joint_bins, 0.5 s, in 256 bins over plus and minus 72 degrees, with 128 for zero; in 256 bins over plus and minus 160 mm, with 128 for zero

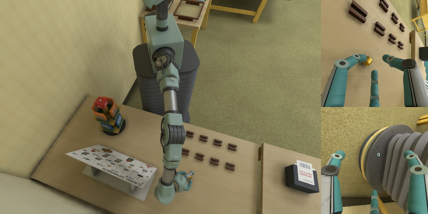R joints -20 35 -55 43 -56 33 36, -78 -313 407, -12 48 -87, 42 82 39, 142, tips 0 -82 147, 71 41 147, -71 41 147. L joints 58 83 -128 46 -90 103 121, 9 705 799, -68 -30 -67, -62 -27 74, 44, tips 0 30 147, 26 -15 147, -26 -15 147. Torso joints 367. Base. Camera 189 850 1820, -9 -53 -85, -98 19 -1

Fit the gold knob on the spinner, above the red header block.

128 128 128 128 128 128 128 255 128 128 128 128 128 128 128 128 128 115 122 128 125 141 116 130 78 128 128 128 128 128 128 128 128 128 128 128 128 128
